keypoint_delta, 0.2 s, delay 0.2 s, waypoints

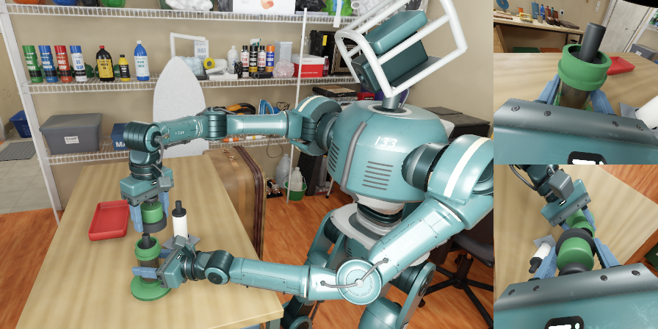R -217 429 603, -2 100 0, -59 -1 -81, 64. L -245 556 596, -94 20 27, 28 0 96, 55. Base. Camera 628, 1 42 91, 100 -2 0

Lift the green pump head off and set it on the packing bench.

R566501559510499477491500523 L500503499498502491503502510 B500500500
